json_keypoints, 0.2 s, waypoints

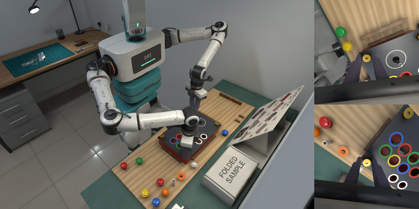R 525 -137 888, -1 0 -100, -48 87 0, 31. L 368 139 887, 0 0 -100, 97 -26 0, 31. Base. Camera 813 -588 1681, -54 51 -67, 72 70 -4
{"right": {"points": [525.5, -137.5, 1007.5, 537.2, -159.9, 887.4, 512.2, -114.9, 887.7]}, "left": {"points": [367.9, 138.3, 1007.1, 392.4, 132.0, 887.1, 343.4, 145.2, 887.1]}, "base": [0.0, 0.0, 0.000]}

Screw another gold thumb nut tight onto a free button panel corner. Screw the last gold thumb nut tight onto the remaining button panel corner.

{"right": {"points": [525.8, -137.6, 1007.5, 534.5, -151.9, 887.4, 515.3, -123.3, 887.5]}, "left": {"points": [367.9, 138.0, 1007.2, 385.0, 135.4, 887.2, 350.8, 141.4, 887.2]}}
